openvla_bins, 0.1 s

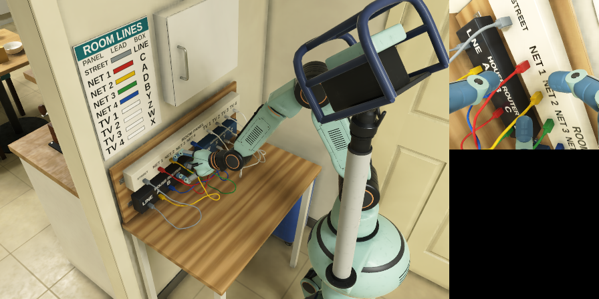R -157 61 1370, -79 15 59, 12 -91 39, 51, tips 0 -34 146, 29 17 147, -29 17 146. Base. Camera 1200, -1 -76 -64

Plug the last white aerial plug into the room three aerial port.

125 133 123 127 126 126 93 128 128 128 128 128 128 128 128 128 128 128 128
